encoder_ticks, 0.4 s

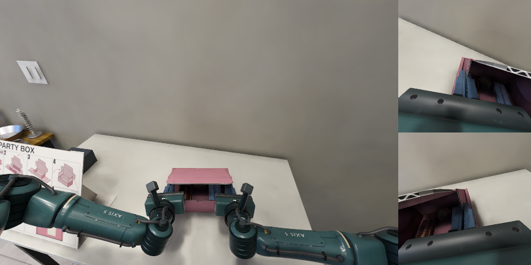R joints 44 36 -88 114 -26 -81 97, 494 -111 881, 94 -4 -33, -6 -100 -6, 2. L joints 70 30 -116 113 -13 -86 118, 500 97 883, 94 0 -33, 3 -100 7, 2. Torso joints 412. Base. Camera 118 -1 1360, 84 -1 -54, -1 -100 0
2551,2454,1050,3348,1758,1127,3155,2,2844,2386,728,3333,1898,1067,3394,2,412,0,0,2048

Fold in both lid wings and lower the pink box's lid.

2578,2492,1016,3391,1761,1137,3099,19,2843,2384,729,3328,1903,1063,3392,0,412,0,0,2048
